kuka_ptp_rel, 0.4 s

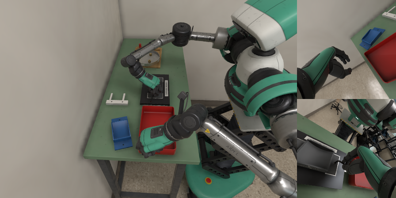R joints 103 14 -100 61 132 -107 -120, 476 -42 75, -7 0 -100, -98 17 7, 0, tips 15 38 124, 24 54 126, 7 53 126, -10 43 56, -22 41 51. L joints 50 89 -24 125 77 -74 37, 464 332 168, 0 1 -100, -100 1 0, 21, tips 15 -29 124, 24 -65 125, 6 -64 125, -10 -40 66, -22 -39 60. Torso joints 211. Base. Camera 448 622 695, 6 -70 -71, -100 -7 -2

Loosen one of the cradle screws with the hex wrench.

R: PTP_REL {A1 0.23, A2 2.06, A3 1.29, A4 0.91, A5 1.40, A6 2.10, A7 5.74}
R: GRIP(0.0)
L: PTP_REL {A1 0.06, A2 -0.28, A3 0.04, A4 0.01, A5 -0.18, A6 -0.27, A7 0.05}
L: GRIP(20.8)
